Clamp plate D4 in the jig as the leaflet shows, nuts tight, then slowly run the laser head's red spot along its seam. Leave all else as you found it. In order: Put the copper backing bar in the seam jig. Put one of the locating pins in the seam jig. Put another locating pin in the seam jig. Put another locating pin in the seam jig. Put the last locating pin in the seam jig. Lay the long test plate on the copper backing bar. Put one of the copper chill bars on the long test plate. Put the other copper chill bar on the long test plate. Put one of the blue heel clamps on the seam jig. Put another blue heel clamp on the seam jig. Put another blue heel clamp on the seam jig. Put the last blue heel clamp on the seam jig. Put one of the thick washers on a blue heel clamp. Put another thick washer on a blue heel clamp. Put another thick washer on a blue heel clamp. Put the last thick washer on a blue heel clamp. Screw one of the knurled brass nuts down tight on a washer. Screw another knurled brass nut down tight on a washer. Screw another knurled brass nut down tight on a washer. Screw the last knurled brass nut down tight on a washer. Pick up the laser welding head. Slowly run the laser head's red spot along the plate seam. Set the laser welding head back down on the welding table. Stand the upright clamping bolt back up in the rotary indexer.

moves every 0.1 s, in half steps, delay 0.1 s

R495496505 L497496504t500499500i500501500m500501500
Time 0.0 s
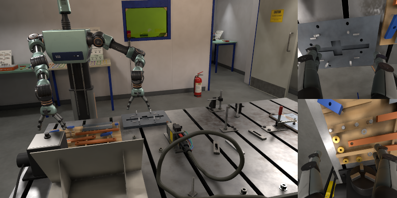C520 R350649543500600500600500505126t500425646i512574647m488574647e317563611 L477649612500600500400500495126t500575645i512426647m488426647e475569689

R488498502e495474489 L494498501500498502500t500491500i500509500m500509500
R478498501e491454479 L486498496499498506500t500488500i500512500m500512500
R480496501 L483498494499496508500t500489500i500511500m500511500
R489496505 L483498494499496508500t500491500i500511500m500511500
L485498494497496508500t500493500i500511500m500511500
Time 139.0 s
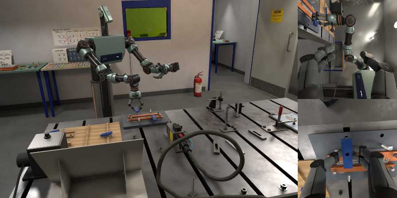C520 R471661634502600500598498519018t500482645i512517646m488517647e409605687 L509605697422504438493400503064t500541646i512460647m488460647e495615786

R498508502
R498510502498500500500
R498510502496500499500
R497508504496496499500
R498504502
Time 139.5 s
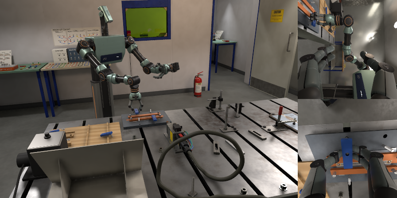C520 R471664634502600499598498519018t500482645i512517647m488517647e409606687 L509605697422504438493400503064t500541646i512460647m488460647e495615786

R498500502498502500500
R498500500500508500500
R498508500502504500500
R496512499504498499500
R496508501
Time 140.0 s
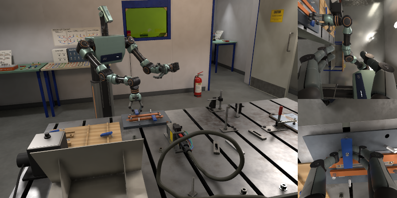C520 R471666634502600498598499518018t500482645i512517647m488517647e409605687 L509605697422504438493400503064t500541646i512460647m488460647e495615786

hold
hold
hold
hold
R498498502t500517493i500485495m500485494
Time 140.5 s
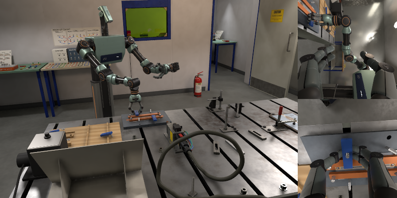C520 R471668634503600499598498519018t500482645i512517647m488517647e408605687 L509605697422504438493400503064t500541646i512460647m488460647e495615786

Rt500506498i500495498m500495498
Rt500499500i500501500m500501500
R498492502t500498500i500502500m500502500
R496468501500498500500t500497500i500503500m500503500
R490444499500496500500t500496500i500504500m500504500
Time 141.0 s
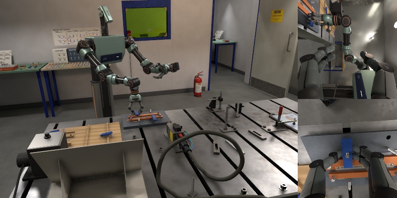C520 R471667634502600499598498519023t500479645i512519647m488519647e409605687 L509605697422504438493400503064t500541646i512460647m488460647e495615786

R463442487498490498500t500493500i500507500m500507500
R431454475497482496500t500495500
R402474463495480493500
R387490455495480493500
R382498450495480495500
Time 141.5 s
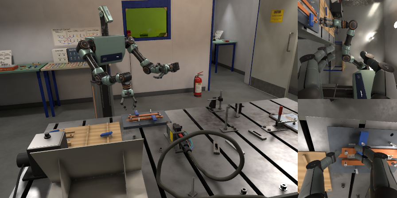C520 R455655628507600496595495531036t500473645i512526647m488526647e400612687 L509605697422504438493400503064t500541646i512460647m488460647e495615786

R384500450495480495500
R383500452495480495500
R381498452495480495500
R383498452495480495500
R385498455495480495500
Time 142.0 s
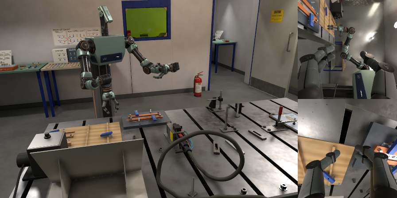C520 R425655614513599493587492549036t500473645i512526647m488526647e371620678 L509605697422504438493400503064t500541646i512460647m488460647e495615785

R383498452495480495500
R383498452495480495500
R387498455493482495500
R385498455493482495500
R385498455493480495500
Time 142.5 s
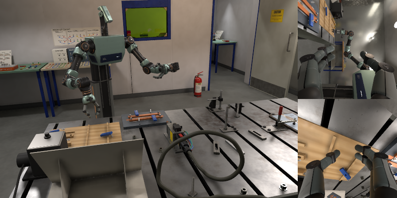C520 R394656601518598490576492564036t500473645i512526647m488526647e339612670 L509605697422504438493400503064t500541646i512460647m488460647e495615785

R383498452490480497500
R387498455490480497500
R385498455492480497500
R383498454492482497500
R385498455491482495500
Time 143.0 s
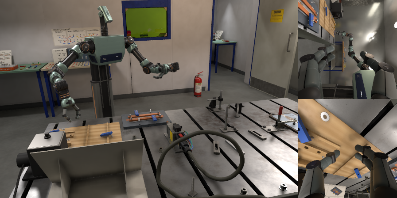C520 R364656587524596487563495578036t500473645i512526647m488526647e317595667 L509605697422504438493400503064t500541646i512460647m488460647e495615785

R385498455490480497500
R391500455490482497500
R416516467490486499500
R442530478492490499500
R473524492
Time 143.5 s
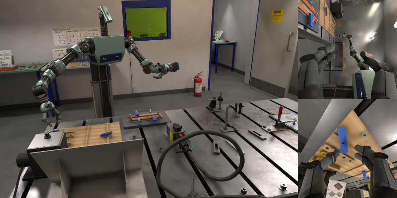C520 R337658575529594484550499587036t500473645i512526647m488526647e314587664 L509605697422504438493400503064t500541646i512460647m488460647e495615785

R492508501
R499498504500500502500
hold
hold
hold
hold
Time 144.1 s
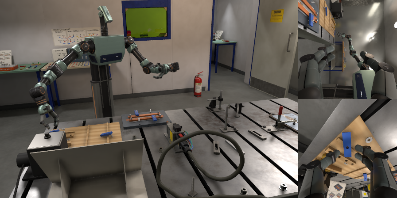C520 R335661575530594484549500587036t500473645i512526647m488526647e317589662 L509605697422504438493400503064t500541646i512460647m488460647e495615785

R501498504
R503496506
hold
R501496504
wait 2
R509514493500498500500
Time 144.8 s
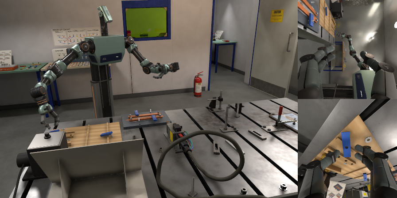C520 R335661575529594484549500587036t500473645i512526647m488526647e317589663 L509605697422504438493400503064t500541646i512460647m488460647e495615785

R518530486
R522538489500498500500
R515536494
R508520499
R502504502498500502500
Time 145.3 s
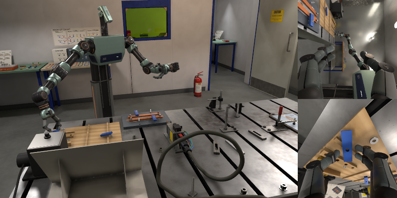C520 R339668572530594484548499588036t500473645i512526647m488526647e328592658 L509605697422504438493400503064t500541646i512460647m488460647e495615785

hold
hold
Rt500504500i500495499m500495499
Ri500494499m500494499
Rt500504501i500494500m500494500
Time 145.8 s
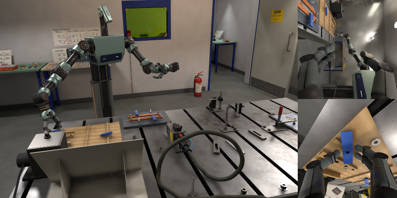C520 R339669572529594484548500588035t500474645i512526647m488526647e328593658 L509605697422504438493400503064t500541646i512460647m488460647e495615785

Rt500504500i500495500m500495500
Rt500505500i500496500m500496500
Rt500506500i500495500m500495500
Rt500505500i500495500m500495500
Rt500504499i500497499m500497499
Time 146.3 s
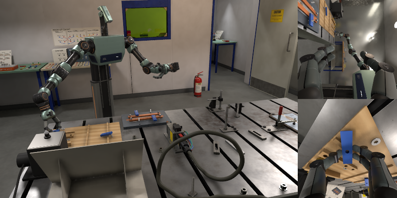C520 R339669572529594484548500588021t500480646i512519647m488519647e328593658 L509605697422504438493400503064t500541646i512460647m488460647e495615785

Rt500513494i500490496m500490496
Rt500521490i500483493m500483493
Rt500523488i500481492m500482492
Rt500523489i500481492m500481492
hold
hold
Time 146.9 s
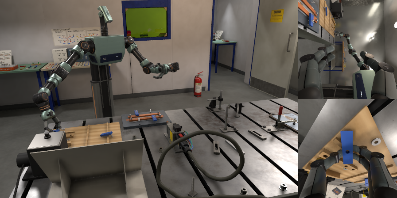C520 R339670572529594484548500588018t500483645i512518646m488518646e328593658 L509605697422504438493400503064t500541646i512460647m488460647e495615785

hold
hold
R499494504
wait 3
R491464509
R484434514
R495414524
R524414531
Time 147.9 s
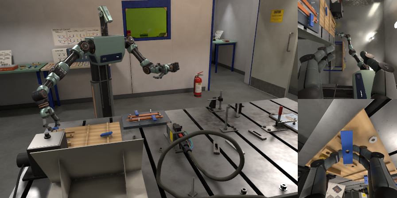C520 R337663573529594484548501588018t500483645i512518646m488518646e321591661 L509605697422504438493400503064t500541646i512460647m488460647e495615785

R572440536
R610476535
R617496532
R596496523
R554494515
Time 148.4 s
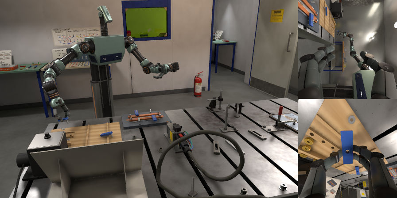C520 R357652581529594483548501588018t500483645i512518646m488518646e313588665 L509605697422504438493400503064t500541646i512460647m488460647e495615785

R517494508
hold
hold
hold
hold
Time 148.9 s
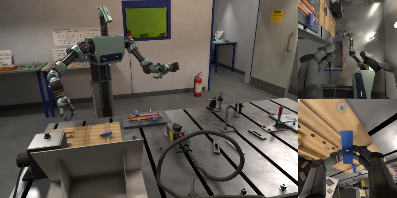C520 R364652582529594484548500588018t500483645i512518646m488518646e315591665 L509605697422504438493400503064t500541646i512460647m488460647e495615785

hold
R499498504
R499498504
hold
hold
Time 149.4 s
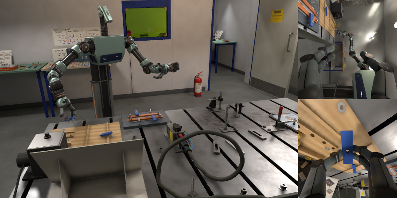C520 R364652582529594484548500588018t500483645i512518646m488518646e315591665 L509605697422504438493400503064t500541646i512460647m488460647e495615785

B500500501
B500496509
B501488525
B501480542
B502474555
B502469564
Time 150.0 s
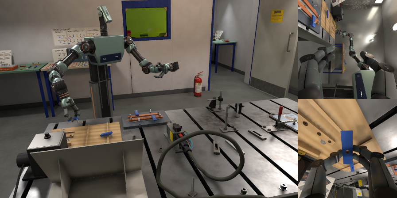C520 R374652578530594485542501591018t500483645i512518646m488518646e320591657 L511605702426504433493400503064t500541646i512460647m488460647e491615789

B503468568
B503469566
B502473558
B501479546
B501488528
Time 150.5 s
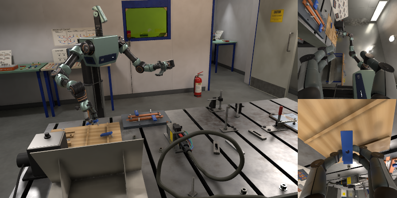C520 R406653567533594493521500598018t500483645i512518646m488518646e339592632 L514605718442504418492400501064t500541646i512460647m488460647e475615800

B501495513
hold
hold
hold
hold
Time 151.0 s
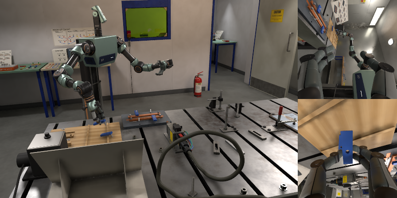C520 R418652566533594495514500599018t500483645i512518646m488518646e344591627 L515605724448504414492400500064t500541646i512460647m488460647e471615802

hold
hold
hold
R503494508502506500500
R521494525512534502500
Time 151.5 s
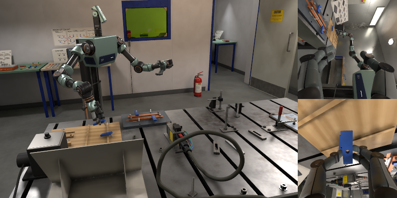C520 R418652566533594495514500599018t500483645i512518646m488518646e344591627 L514605723448504415492400500064t500541646i512460647m488460647e471615802

R543496544522566503500
R557496556528584502500
R559494558528588502500
R559494558528590504500
R559496558526592503500
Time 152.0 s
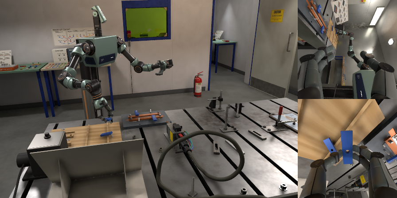C520 R429652576529596495565484574018t500483645i512518646m488518646e351599630 L514605723448504415492400500064t500541646i512460647m488460647e471615802

R563496561526596503500
R561496560526596503500
R559494558524594503500
R561494560522598503500
R561496558520596505500
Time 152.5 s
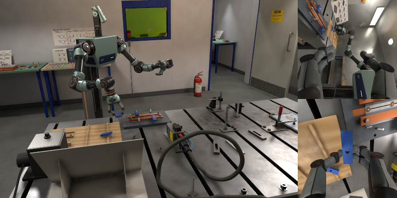C520 R445652592521598496598479494018t500483645i512518646m488518646e368610638 L514605724448504415492400500064t500541646i512460647m488460647e471615802

R561496558520596505500
R561496558518596504500
R559496558516596504500
R561496560514598504500
R559496558513596506500
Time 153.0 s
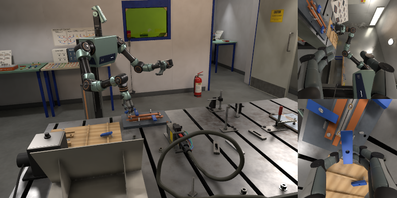C520 R461652607514599497556490418018t500483645i512518646m488518646e388616650 L515605724448504415492400500064t500541646i512460647m488460647e471615802

R559496558511598506500
R559496558509598505500t500522490i500480492m500480492
R561496558507598505500
R561496558507598505500
R559496558505598505500
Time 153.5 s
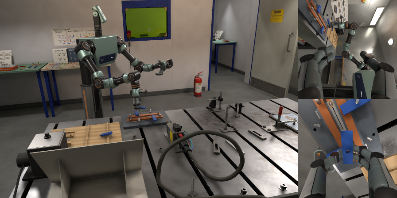C520 R477652622506600498471500404018t500483645i512518646m488517646e407614662 L515605724448504415492400500064t500541646i512460647m488460647e471615802

R557496556503596506500
R557498556501598506500
R553504553501598506500
R539520539499572504500
R525538525500540500500
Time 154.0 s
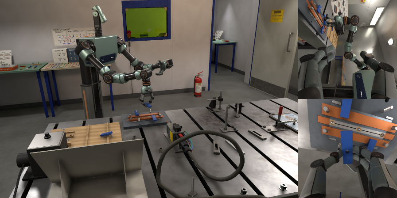C520 R493653637499600499407498463018t500483645i512518646m488517646e422605671 L515605724448504415492400500064t500541646i512460647m488460647e471615802

R510534513500516500500
R501514504
hold
R494498499500500498500
R496496501
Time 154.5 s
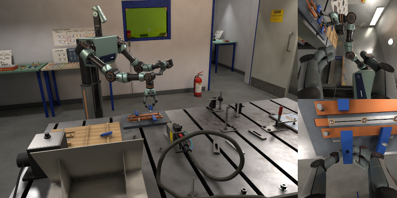C520 R497659641497600499402497481018t500483645i512518646m488517646e425602673 L515605724448504415492400500064t500541646i512460647m488460647e471615802

hold
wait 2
R496496499
R494496497
hold
hold
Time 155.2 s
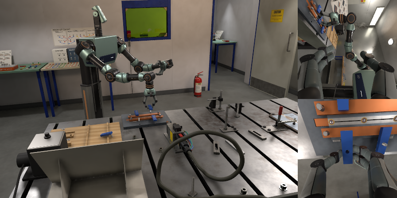C520 R497659641498600499402498481018t500483645i512518646m488517646e424603673 L515605724448504415492400500064t500541646i512460647m488460647e471615802

hold
R502500502498500500500
R506506503498498500500
R504506503498498500500
R498504500
R496502499
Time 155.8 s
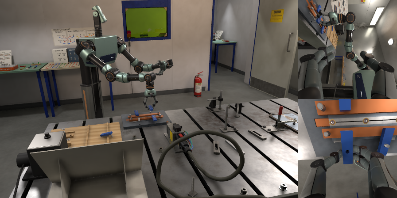C520 R498660641498600498402498480018t500483645i512518646m488517646e425602673 L515605724448504415492400500064t500541646i512460647m488460647e471615802

R496502499
R496504501
R498506502
R498510502498500500500
R498510500496500499500
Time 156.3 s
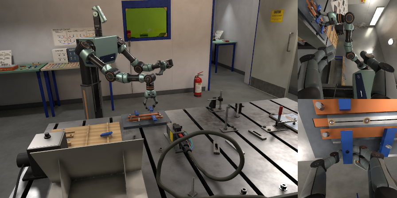C520 R498662641498600498402497480018t500483645i512518646m488517646e425602673 L515605724448504415492400500064t500541646i512460647m488460647e471615802

R496510501496498499500
R496504501498496500500
R496500501500502500500
R498500500500508498500
R498508500502504498500
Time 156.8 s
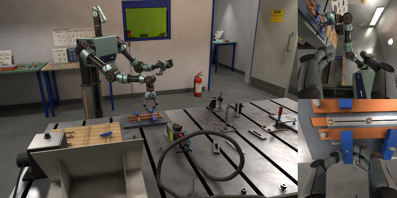C520 R498665641498600496402497479018t500483645i512518646m488517646e425602674 L515605724448504415492400500064t500541646i512460647m488460647e471615802

R496512499504498501500
R496508499
hold
hold
hold
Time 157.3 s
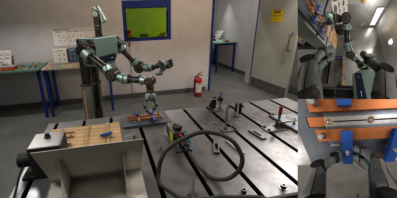C520 R498668641498600498402497480018t500483645i512518646m488517646e425601672 L515605724448504415492400500064t500541646i512460647m488460647e471615802

Rt500511496i500489496m500490496
R498496500t500500501i500499500m500499500
Rt500499500i500502500m500501500
R498492500500498500500t500498499i500503500m500503500
R498468502t500497499i500504500m500504500
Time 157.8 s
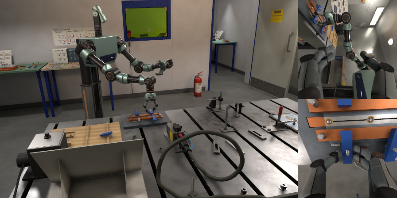C520 R498667641498600498402497480022t500480646i512519647m488519647e425601672 L515605724448504415492400500064t500541646i512460647m488460647e471615802

R494444497500494498500t500494500i500506500m500507500
R471440474499482494500t500494500
R445454446497472492500m500504500
R423474423497468492500
R415490410497468492500t500499500
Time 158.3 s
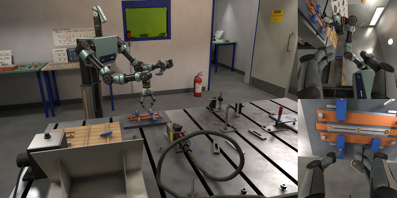C520 R491656633503600497406502466035t500474645i512525647m488526647e420607671 L515605724448504415492400500064t500541646i512460647m488460647e471615802

R412500406495468493500
R410500405495468493500
R413498410495470491500
R411496408493470491500
R413498410493468493500
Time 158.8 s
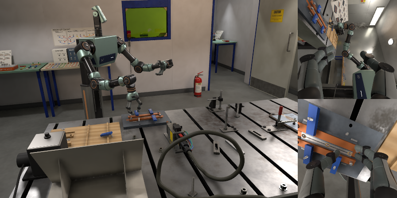C520 R470655610511599494419506442035t500473645i512526647m488526647e398615655 L515605724448504415492400500064t500541646i512460647m488460647e471615802

R411498410493468493500
R413498410493470493500
R415498410491470493500
R415498410491470493500
R413498410491470493500
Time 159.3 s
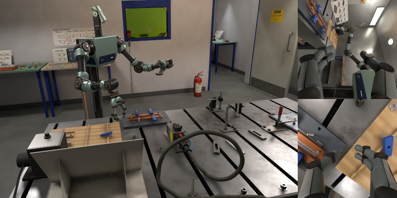C520 R446655583520598492442505419035t500473645i512526647m488526647e374610639 L514605724448504415492400500064t500541646i512460647m488460647e471615802

R413498410489470492500
R417500414489472492500
R432516433491478495500
R453530456492484497500
R480524481
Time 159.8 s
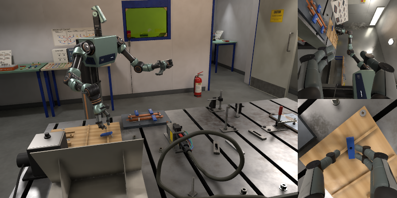C520 R426658561528595490463501407035t500473645i512526647m488526647e359600629 L514605724448504415492400500064t500541646i512460647m488460647e471615802

R495508495498498500500
hold
hold
R497496504
hold
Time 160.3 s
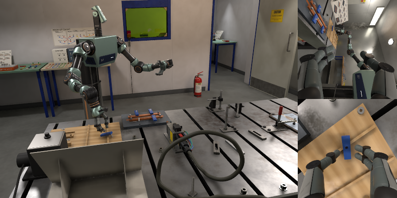C520 R425660559529595489465500406035t500473645i512526647m488526647e360600629 L514605724448504415492400500064t500541646i512460647m488460647e471615802

R504506501498498498500
R514522500499494496500
R520536499499494496500
R518538498
R512530500498500498500
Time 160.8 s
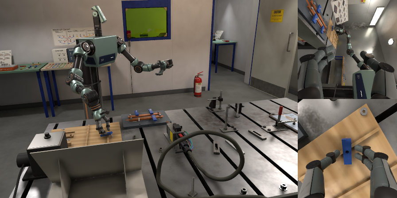C520 R428666558531594490468500405035t500473645i512526647m488526647e363601630 L514605724448504415492400500064t500541646i512460647m488460647e471615802

hold
hold
hold
hold
hold
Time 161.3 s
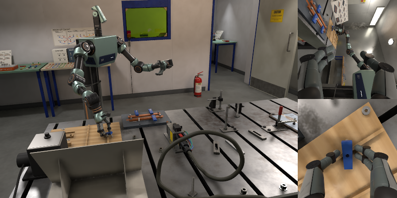C520 R429669558532594489468500405035t500473645i512526647m488526647e366602631 L514605724448504415492400500064t500541646i512460647m488460647e471615802

R500498502
R501498504
hold
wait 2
Rt500504501i500495500m500495500
hold
